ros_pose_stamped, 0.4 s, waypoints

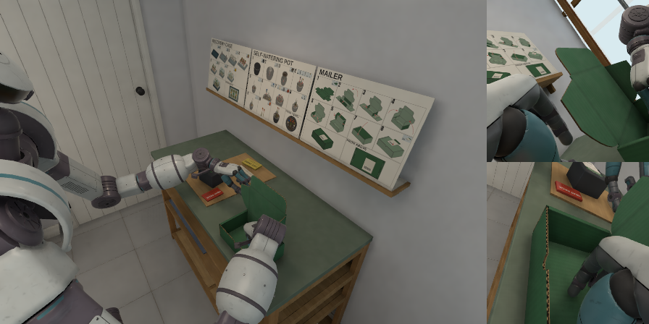R 621 -146 23, 0 0 -100, 38 93 0, 39, tips 22 17 153, 22 98 154, 9 55 93. L 733 69 118, 30 -62 -72, -31 65 -69, 11, tips 21 -36 153, 23 -80 155, 8 -54 93. Base. Camera 220 -685 866, 47 69 -55, 83 -56 -1
right_pose: {position: {x: 0.6207, y: -0.1463, z: 0.0230}, orientation: {x: 0.193, y: 0.981, z: 0.000, w: 0.002}}
right_gripper: {position: 0.0390}
right_thumb: {thumb_x: 0.0215, thumb_y: 0.0171, thumb_z: 0.1535}
right_index: {index_x: 0.0217, index_y: 0.0982, index_z: 0.1543}
right_middle: {middle_x: 0.0088, middle_y: 0.0548, middle_z: 0.0931}
left_pose: {position: {x: 0.7334, y: 0.0695, z: 0.1177}, orientation: {x: -0.208, y: 0.904, z: -0.364, w: 0.085}}
left_gripper: {position: 0.0106}
left_thumb: {thumb_x: 0.0212, thumb_y: -0.0362, thumb_z: 0.1532}
left_index: {index_x: 0.0233, index_y: -0.0800, index_z: 0.1548}
left_middle: {middle_x: 0.0084, middle_y: -0.0543, middle_z: 0.0932}
base: {forward: 0.0000, left: 0.0000, turn_left: 0.000}

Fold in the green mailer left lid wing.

right_pose: {position: {x: 0.6195, y: -0.1473, z: 0.0080}, orientation: {x: 0.193, y: 0.981, z: -0.004, w: -0.001}}
right_gripper: {position: 0.0407}
right_thumb: {thumb_x: 0.0213, thumb_y: 0.0175, thumb_z: 0.1531}
right_index: {index_x: 0.0215, index_y: 0.1028, index_z: 0.1547}
right_middle: {middle_x: 0.0088, middle_y: 0.0549, middle_z: 0.0931}
left_pose: {position: {x: 0.6981, y: 0.0615, z: 0.1191}, orientation: {x: -0.220, y: 0.920, z: -0.316, w: 0.077}}
left_gripper: {position: 0.0107}
left_thumb: {thumb_x: 0.0208, thumb_y: -0.0356, thumb_z: 0.1538}
left_index: {index_x: 0.0230, index_y: -0.0800, index_z: 0.1550}
left_middle: {middle_x: 0.0084, middle_y: -0.0542, middle_z: 0.0936}
base: {forward: -0.0009, left: -0.0007, turn_left: -0.001}
